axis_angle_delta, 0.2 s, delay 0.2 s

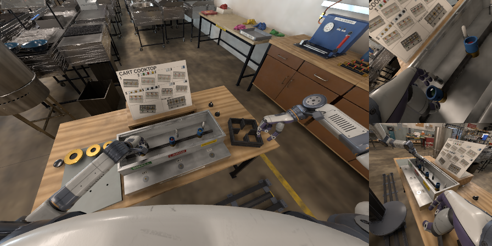R 442 -389 1012, -44 23 -87, 46 89 0, 17, tips 15 24 124, 15 70 125, 6 43 74, -10 40 66, -21 39 59. L 447 256 872, 2 0 -100, -100 1 -2, 54, tips 15 -14 125, 22 -86 125, 7 -79 125, -10 -40 62, -22 -39 56. Base. Head 0 52. Camera 126 1 1525, 62 0 -79, 0 -100 0

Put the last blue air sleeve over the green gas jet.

right position: 0.0 0.0 0.0; gripper: 1.7; thumb: 0.0 0.0 0.0; index: 0.0 -0.1 0.0; middle: 0.0 0.0 0.0; ring: 0.0 0.0 0.0; little: 0.0 0.0 0.0
left position: 0.0 -0.2 2.1; rotation: 0.42 0.45 -0.78 0.2; gripper: 5.3; thumb: 0.0 0.0 0.0; index: 0.2 0.2 0.1; middle: 0.0 0.0 0.0; ring: 0.0 0.0 0.3; little: 0.1 0.0 0.3
base: 0.0 0.0 0.0
